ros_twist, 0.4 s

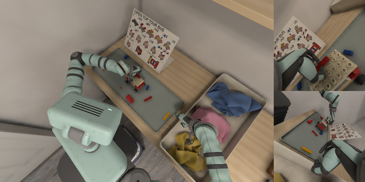R 476 -201 118, 1 3 -100, 24 97 3, 15, tips 14 20 90, 14 58 92, 5 37 63. L 521 208 101, 0 0 -100, -100 5 0, 5, tips 15 -26 90, 15 -50 91, 5 -38 53. Base. Camera 227 -146 897, 24 31 -92, 72 -69 -4

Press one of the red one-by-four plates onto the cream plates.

right_twist: {linear: {x: 0.000, y: 0.000, z: 0.000}, angular: {x: 0.00, y: 0.00, z: 0.00}}
right_gripper: {position: 0.014}
right_thumb: {thumb_x: 0.000, thumb_y: 0.000, thumb_z: 0.000}
right_index: {index_x: 0.000, index_y: 0.000, index_z: 0.000}
right_middle: {middle_x: 0.000, middle_y: 0.000, middle_z: 0.000}
left_twist: {linear: {x: 0.000, y: 0.001, z: -0.001}, angular: {x: 0.00, y: 0.00, z: 0.00}}
left_gripper: {position: 0.007}
left_thumb: {thumb_x: -0.001, thumb_y: 0.022, thumb_z: 0.006}
left_index: {index_x: -0.003, index_y: -0.020, index_z: 0.008}
left_middle: {middle_x: 0.000, middle_y: 0.000, middle_z: 0.000}
cmd_vel: {linear: {x: 0.000, y: 0.000}, angular: {z: 0.000}}
